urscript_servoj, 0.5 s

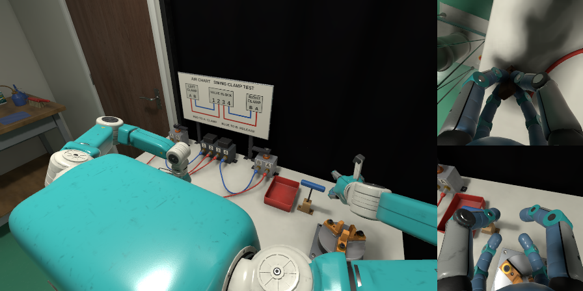R joints 99 94 -113 130 -154 31 42, 502 -328 216, 80 22 -55, -20 -77 -60, 37, tips 0 -25 123, 25 0 123, 0 25 123, -25 0 124. L joints 66 56 -78 123 -104 84 146, 340 213 36, -5 7 -100, 43 90 4, 11, tips 0 9 123, 11 0 123, 0 -15 123, -9 0 122. Torso joints 488. Base. Camera -127 -284 719, 70 45 -55, 52 -85 -4
servoj([1.7282, 1.6391, -1.9636, 2.2754, -2.6934, 0.5468, 0.7297]) # right
rq_move(180) # right
set_thumb([0.000, -0.025, 0.123]) # right
set_index([0.025, 0.000, 0.123]) # right
set_middle([0.000, 0.025, 0.123]) # right
set_ring([-0.025, 0.000, 0.124]) # right
servoj([1.1432, 0.9753, -1.3601, 2.1553, -1.8165, 1.4704, 2.5468]) # left
rq_move(233) # left
set_thumb([0.000, 0.009, 0.123]) # left
set_index([0.011, 0.000, 0.123]) # left
set_middle([0.000, -0.015, 0.123]) # left
set_ring([-0.009, 0.000, 0.122]) # left
set_torso([0.488])
set_base([0.000, 0.000, 0.0000])

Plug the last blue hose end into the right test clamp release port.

set_middle([0.000, 0.026, 0.123]) # right
servoj([1.1830, 0.9894, -1.3209, 2.1456, -1.7490, 1.5010, 2.5404]) # left
rq_move(255) # left
set_thumb([0.000, 0.001, 0.119]) # left
set_index([-0.002, 0.000, 0.116]) # left
set_middle([0.000, -0.002, 0.116]) # left
set_ring([0.001, 0.000, 0.116]) # left
